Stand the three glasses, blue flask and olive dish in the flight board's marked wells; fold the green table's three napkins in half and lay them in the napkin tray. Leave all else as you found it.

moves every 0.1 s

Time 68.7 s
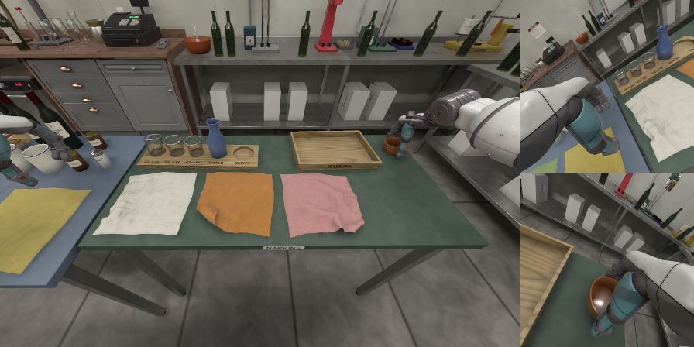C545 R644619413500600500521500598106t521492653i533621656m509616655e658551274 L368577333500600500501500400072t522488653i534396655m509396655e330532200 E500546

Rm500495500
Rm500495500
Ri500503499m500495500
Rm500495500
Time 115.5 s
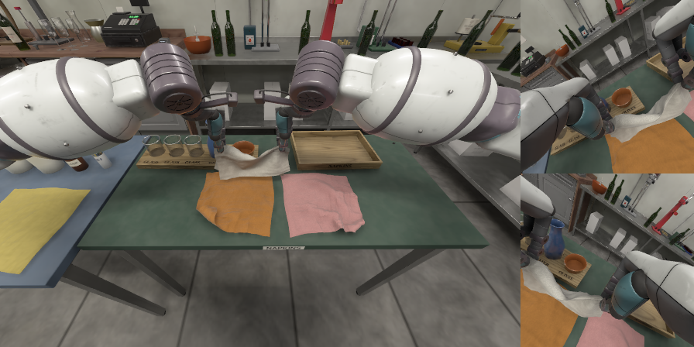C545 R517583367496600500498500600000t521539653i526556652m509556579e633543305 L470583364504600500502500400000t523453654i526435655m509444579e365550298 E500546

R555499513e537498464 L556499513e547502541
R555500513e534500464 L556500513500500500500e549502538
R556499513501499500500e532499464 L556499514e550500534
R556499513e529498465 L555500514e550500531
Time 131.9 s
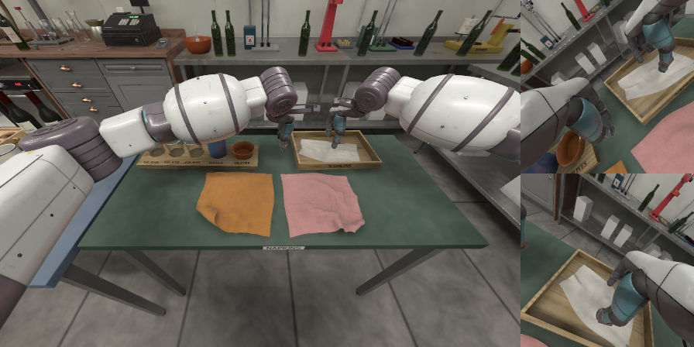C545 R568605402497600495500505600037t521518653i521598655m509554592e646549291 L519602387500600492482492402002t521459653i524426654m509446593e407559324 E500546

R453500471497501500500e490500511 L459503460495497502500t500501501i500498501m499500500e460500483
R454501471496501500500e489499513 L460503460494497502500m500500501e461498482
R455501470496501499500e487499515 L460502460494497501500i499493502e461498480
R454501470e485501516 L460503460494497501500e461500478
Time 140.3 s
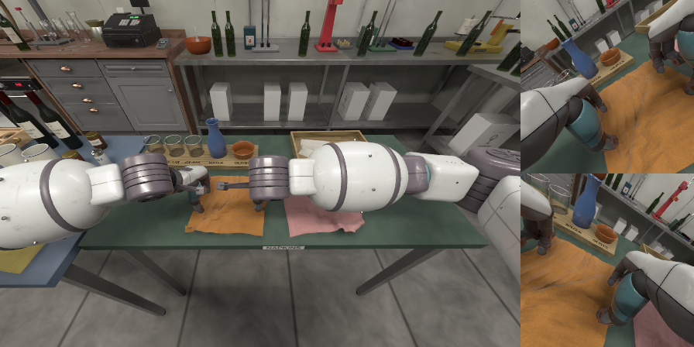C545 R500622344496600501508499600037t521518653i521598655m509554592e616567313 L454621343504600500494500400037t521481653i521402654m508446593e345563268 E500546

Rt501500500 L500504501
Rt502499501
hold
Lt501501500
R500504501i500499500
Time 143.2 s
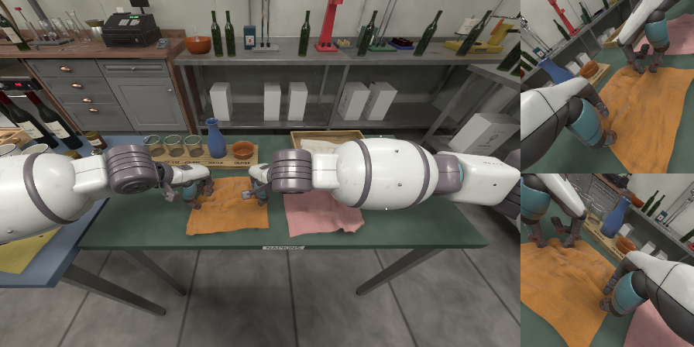C545 R500621345496600501465498594000t522541653i524570656m509554592e628562306 L454621344504600500453502412019t522472653i524421656m508446593e341559261 E500546

R500504500500495500500t499505500i501493499 L500504500500505500500i501508499
R501504500500494500500t499506499i501492498 L499504499499505500500i500507500
R501504501500494500500t499506499i501493498 L499504501499506500500i500504500
R501504501500494500500t500506500 L499504501500506500500i500506500
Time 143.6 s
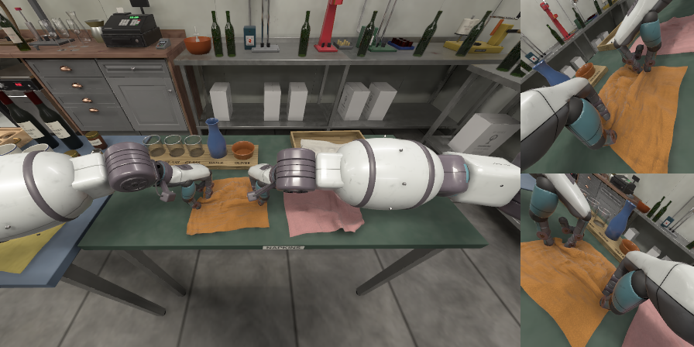C545 R500622344496600500458498591000t522544654i525564655m509554592e629562305 L454621344504600499446502416015t522472653i524428656m508446593e341558261 E500546

R501503502500496499500t499503499i500499500 L499504501500504500500t500495499i501505498
R501504502500498499500t499508498i501493498m500500498 L499504500499502501500t500490499i502509497m500500497
R500504502500499500500t500512496i502488496m500499496 L499504500499501501500t500486498i502513496m500501496
Rt500514496i502488496 Li501508497
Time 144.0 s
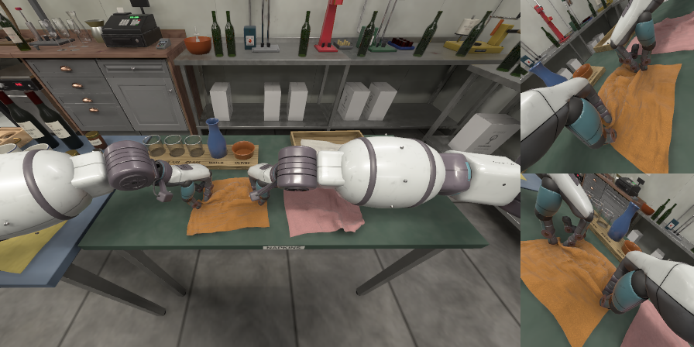C545 R500622344497600500455499589000t523545654i525564655m509554591e630561305 L454621343503600499443501418006t522468653i526437653m508446590e341558261 E500546

Rm500500496 Lt500489498m500500496
Ri502488496m500500496 Lt500491498i500503499m500500496
Rm500500496 Lm500500496
R501503501m500500496 Lm500500496
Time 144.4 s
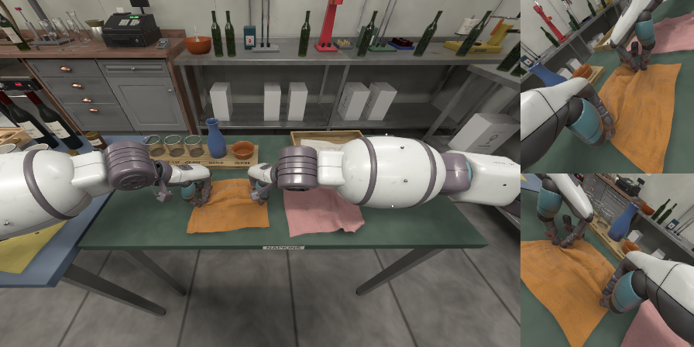C545 R500622344496600500454498589000t523545654i525563655m509553585e630561305 L454622343503600499443501418000t522462652i526441652m508446585e341558261 E500546

Rm500500496 L500503501t500493499i500503500m500500496
Rm500500496 Lm501500496
Rm500501497 Lt500492498i500504499
Rm500501498 Lt500491498m500499498
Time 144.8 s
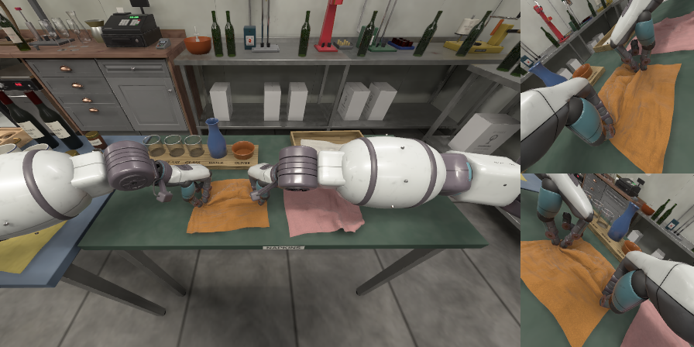C545 R500622344496600500455498589000t523545654i525564655m509554580e630561305 L454622343503600499443501418000t522461652i526442653m509446581e341558261 E500546

Rm500502498 Li501505498m500499498
R500500501500501500500t500516495i503486495 L500500501t500490498i501506498m500498498
R500493501500502500500 L500493501500498500500i501507498
R500488501500506500500i502486495 L500488502500494500500t500490498
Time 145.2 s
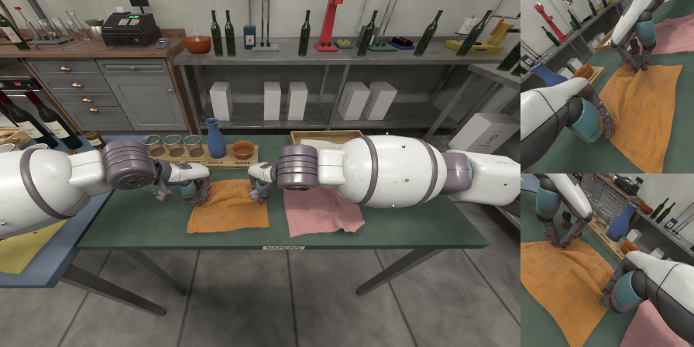C545 R500620344496600500457498590000t523545654i527563655m509556579e630561304 L454620343503600499445501417000t521461653i526442653m509444578e341557260 E500546

R500486500500511500500 L501486501500489499500t501489497i502508497
R499488499500515500500 L501487499500485499500t501487497i502510496
R499488499500516499500e486498512 L501488499500483500500
R499488500500517499500e484496513 L500488500500482500500t501487497
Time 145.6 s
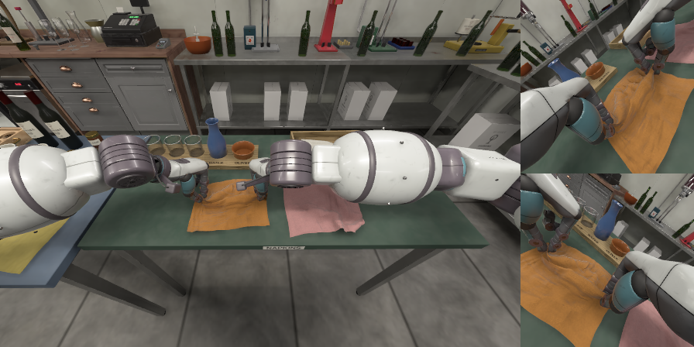C545 R500614344496600500476499597000t522545654i525563655m509556579e626561308 L454614343504600499464501407000t522460653i527441653m509444578e341557262 E500546

R499488500500518499500t501516495e482497514 L501488500500482500500t501487497
R499489500499518500500 L501488500500483501500
R499490500499516500500 L501490500500484501500
R499491501500514499500 L501491500500487500500t501487497
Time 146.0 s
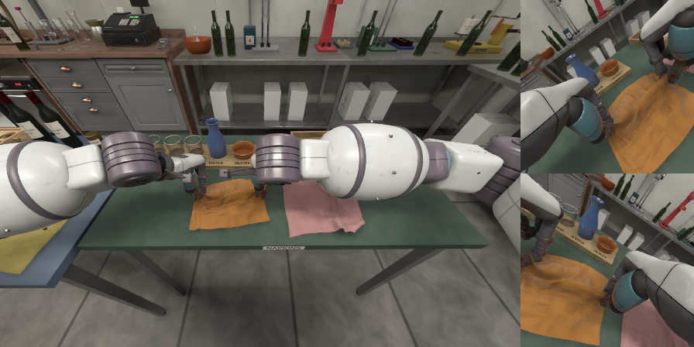C545 R500610344495600501498499600000t522545654i525563655m509556579e620561312 L454610343505600500484501401000t522459653i527441654m509444578e343559266 E500546

R499494500500510499500 L500494500500490500500t501487496
R499496500500506499500 L500496500499494501500
hold
R500500500500501499500
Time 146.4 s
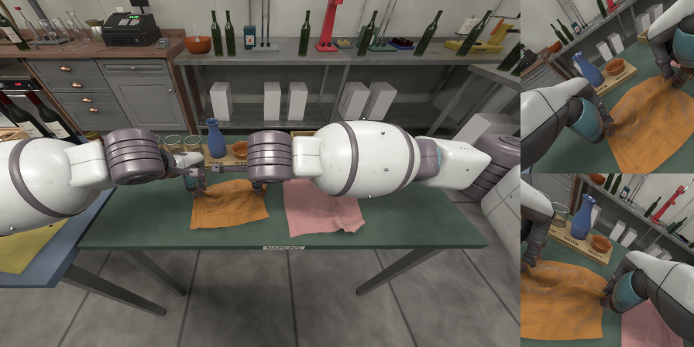C545 R500609344496600501508499600000t522545654i525563655m509556579e616561315 L454608343504600500494500400000t522459653i527441654m509444578e345559268 E500546

L500500500500500500500
hold
R500502501
R501506504
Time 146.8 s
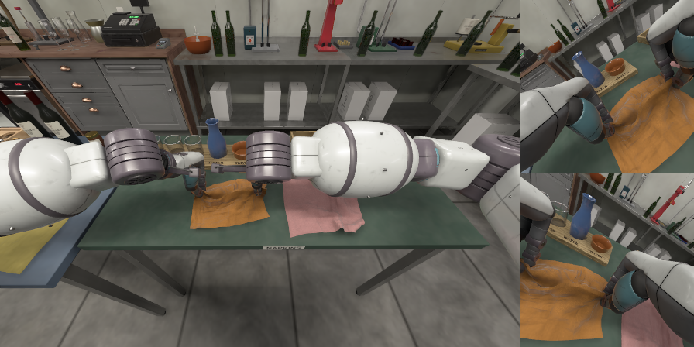C545 R500609345497600501508499600000t522545654i525563655m509556579e616561315 L454608343504600500494500400000t522459653i527441654m509444578e345559268 E500546

R501511507
R501513509e503504498
R500513509e501503499
R500511508e501502499
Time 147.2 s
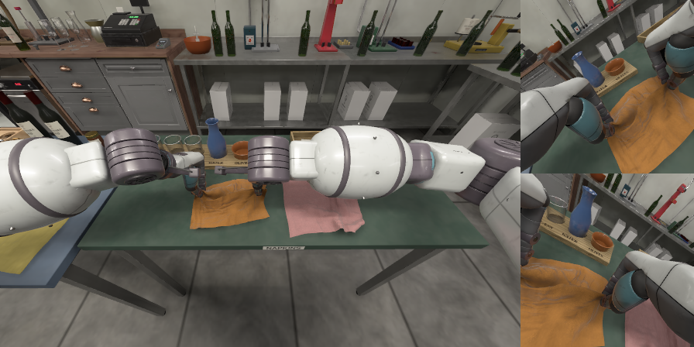C545 R500614348497600501508499600000t522545654i525563655m509556579e616562314 L454608343504600500494500400000t522459653i527441654m509444578e345559268 E500546

R500508505
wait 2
R500500500
hold
Rt501514496i502488496m500500501
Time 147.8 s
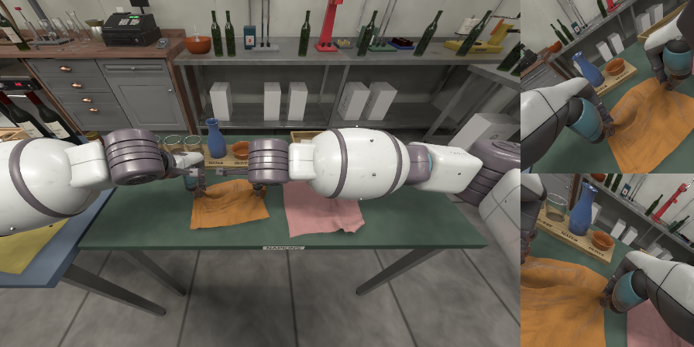C545 R500616349497600501508499600000t522545654i525563655m509556579e616563314 L454608343504600500494500400000t522459653i527441654m509444578e345559268 E500546

Rt500503498i500501499m500499505
Rt500490499i498519501m500500507
Rt500485499i497523501m500498510
Rt500485500i497523500m500499509
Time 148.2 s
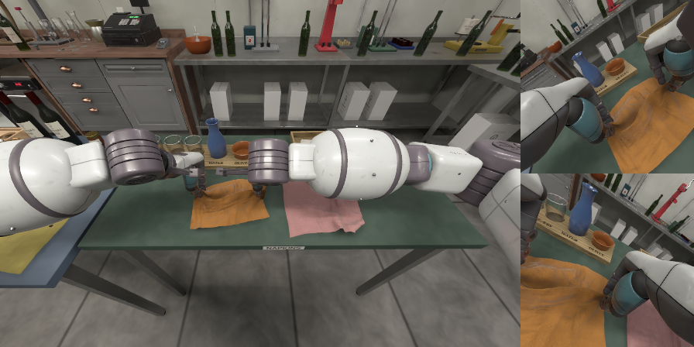C545 R500616349497600501508499600007t522538653i524576656m509555586e616563314 L454608343504600500494500400000t522459653i527441654m509444578e345559268 E500546

Rt500492500i499510499m500500503
Rm500500503
Rm499500502
hold
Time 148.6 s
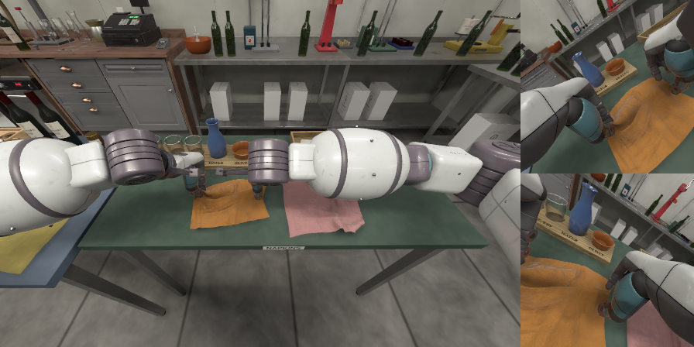C545 R500616349497600501508499600020t522530653i523586655m509554592e616563314 L454608343504600500494500400000t522459653i527441654m509444578e345559268 E500546

hold
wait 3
R500498496498500502500t499497501i499503500
R500495491495499503500t500493500i499507499
R501493486492499505500i499506500
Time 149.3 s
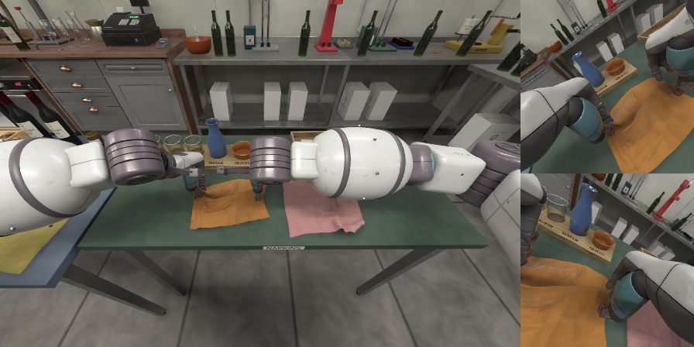C545 R500615347494600498508502600024t521527653i522589655m508554593e617563313 L454608343504600500494500400000t522459653i527441654m509444578e345559268 E500546

R500493482490499506500
R500496479488499506500
R500501477487499506500
R501505478488499506500e513506490
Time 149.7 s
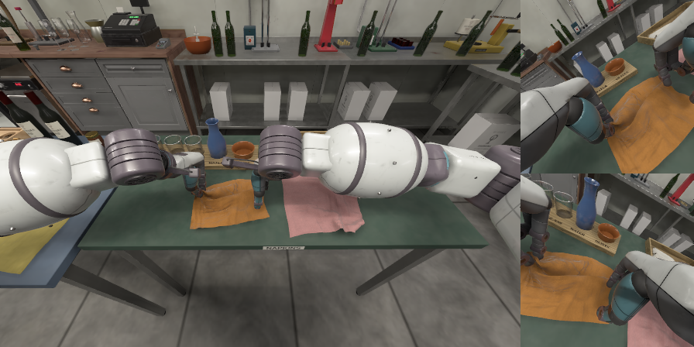C545 R500613338487598482505518598030t522523653i522593655m508554593e621565310 L454608343504600500494500400000t522459653i527441654m509444578e345559268 E500546

R501507480489499506500e512505490
R501511487493499504500e508506492
R500513493496499502500e504507495
R500509498 L500501500e498496500
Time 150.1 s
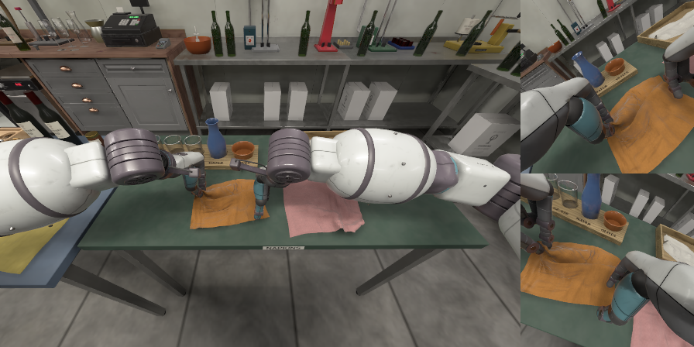C545 R500617332481594472503529596030t522523653i522593655m508554593e624567307 L454608343504600500494500400000t522459653i527441654m509444578e345559268 E500546

R500503500 Le499497500
hold
hold
hold
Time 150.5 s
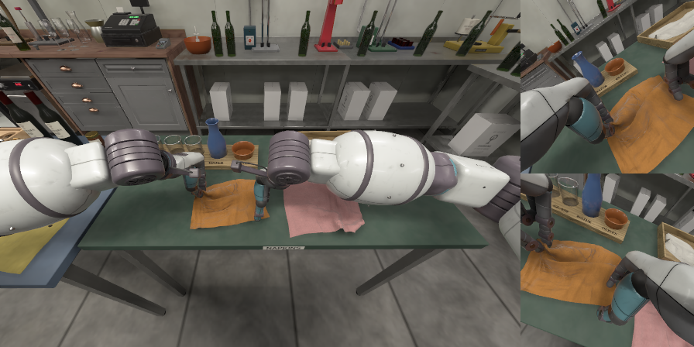C545 R500618332481594471503529596030t522523653i522593655m508554593e625568307 L454609343504600500494500400000t522459653i527441654m509444578e345559268 E500546

hold
R500501500
R500502500
R500503500
hold
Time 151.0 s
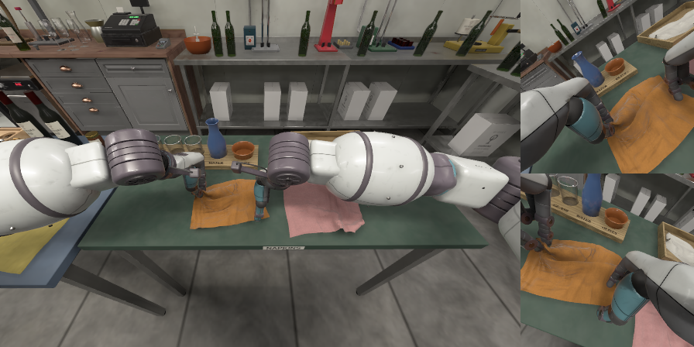C545 R500619332481594471503530596030t522523653i522593655m508554593e625568307 L454609343504600500494500400000t522459653i527441654m509444578e345559269 E500546

R500502500
R500502500
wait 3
R500501500
R500502500
hold
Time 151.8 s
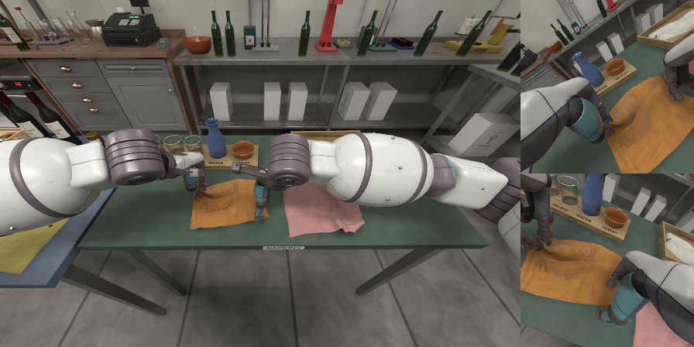C545 R500619332481594472503529596030t522523653i522593655m508554593e625568306 L454609343504600500494500400000t522459653i527441654m509444578e345559269 E500546

R500502500
Ri499501499
hold
R500503500
R500502500
hold
Ri499502501
hold
R500502497
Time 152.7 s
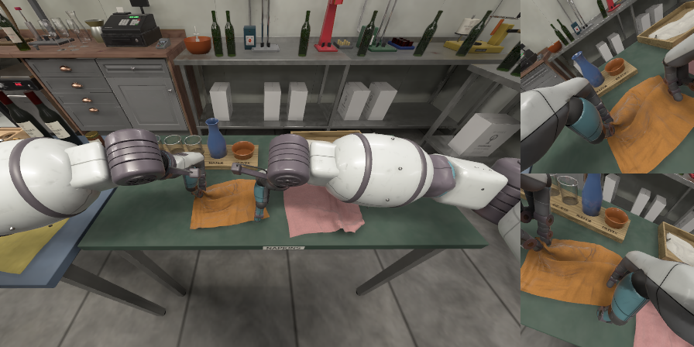C545 R500620332481594472502529596030t522523653i522593654m508554593e625569306 L454609343504600500494500400000t522459653i527441654m509444578e345559269 E500546

R498502490
R497502483
R495503476
R495503473i500496500
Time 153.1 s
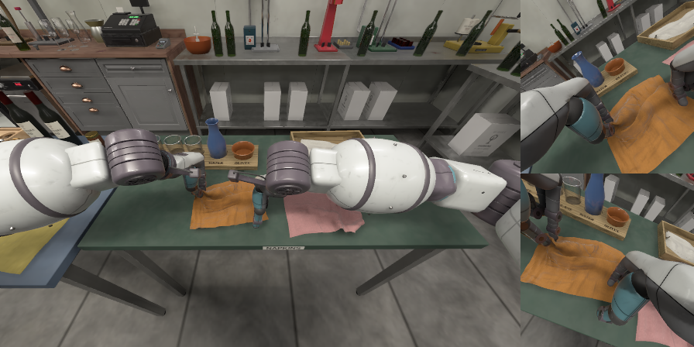C545 R499619327481594473503528596033t522523653i521598655m508554593e624570306 L454609343504600500494500400000t522459653i527441654m509444578e345559268 E500546

R495503473i500494500
R496503478
R497503487i501494500
hold
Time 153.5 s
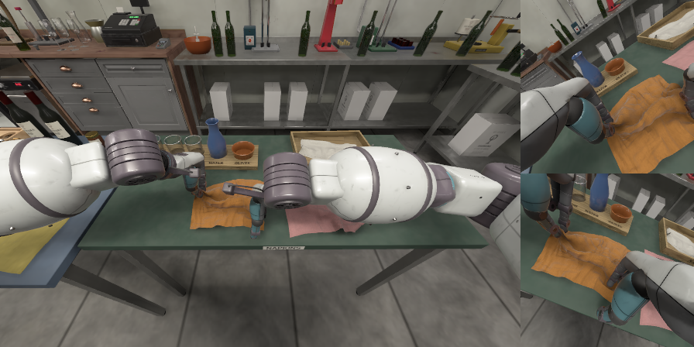C545 R498619319481594473503528596031t522522653i521595655m508554593e623572306 L454609343504600500494500400000t522459653i527441654m509444578e345559269 E500546

Ri501494499
Ri500495499
hold
hold
R500493499t500499500i499500500
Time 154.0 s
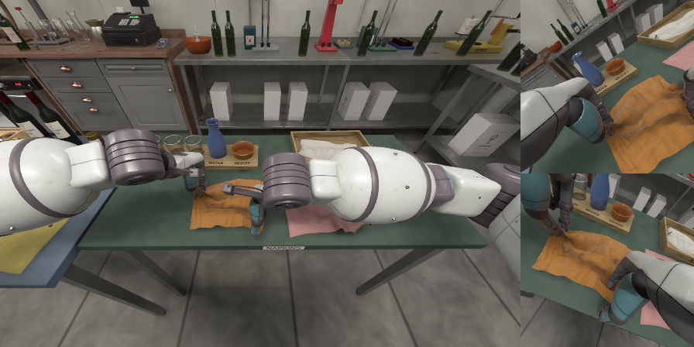C545 R497620319481594472503529596030t522522653i522591654m508554593e623572306 L454609343504600500494500400000t522459653i527441654m509444578e345559268 E500546

R500485501500500500500
R500481511504501498500i500502500
R501484521508501495500i500502500e492484512
R501490531511501493500i500502500e489483514
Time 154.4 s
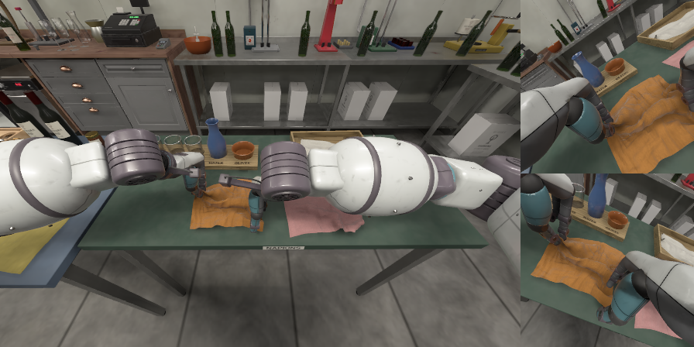C545 R498613323484596477504524597031t522522653i522593654m508554593e621568309 L454608343504600500494500400000t522459653i527441654m509444578e345559269 E500546

R502497535513501492500e488488512
R502500534513501493500e489493509
R502501530512502494500e490494508
R501501522509501495500
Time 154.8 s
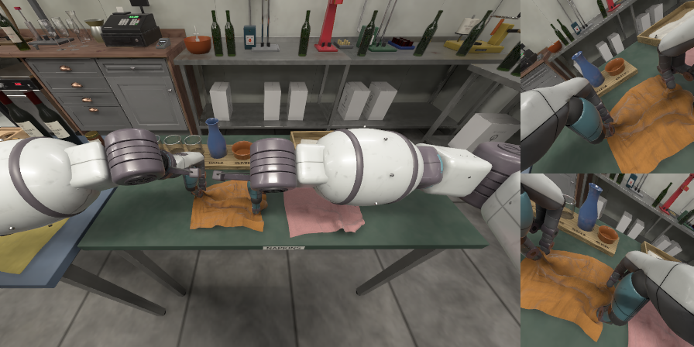C545 R499613337493600494508506600032t522522653i522594654m508554593e617564313 L454608343504600500494500400000t522459653i527441654m509444578e345559268 E500546

R501501515506501496500
R501500508
hold
hold
hold
